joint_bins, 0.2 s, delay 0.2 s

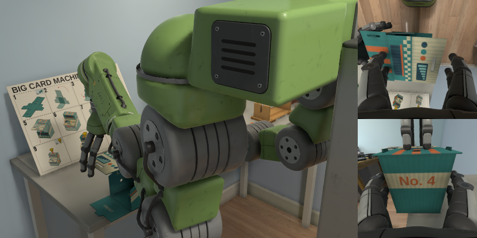R joints 14 13 47 16 130 -128 30, 555 -62 879, 0 100 -4, 100 0 0, 126, tips 18 -74 146, 18 75 146, -18 74 147, -18 -75 146. L joints -18 15 83 16 63 -148 -11, 557 32 953, 0 -4 -100, 0 100 -4, 126, tips 18 74 147, 18 -73 147, -18 -74 147, -18 74 146. Torso joints 635. Base. Camera -232 519 1426, 67 -64 -37, -70 -72 -3

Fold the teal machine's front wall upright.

128 128 128 128 128 128 128 213 128 133 128 128 123 128 128 123 128 128 134 128 128 128 128 128 128 128 128 255 128 128 128 128 128 128 128 128 128 128 128 128 128 128 128 128
